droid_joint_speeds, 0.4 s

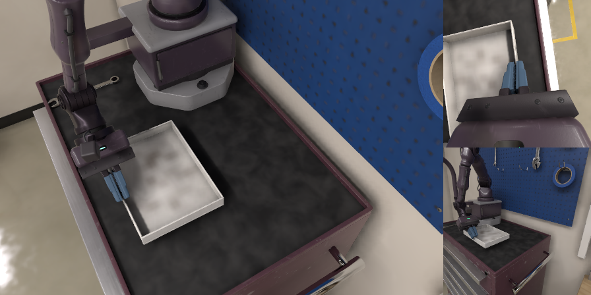R joints 47 52 -14 124 117 52 13, 276 -267 1016, 70 -1 -71, -1 -100 0, 3. Camera 690 -290 1614, -54 30 -79, 50 86 -1

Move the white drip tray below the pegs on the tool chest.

[-0.41, -0.06, 0.21, 0.35, 0.75, -0.01, -0.36, 1.00]
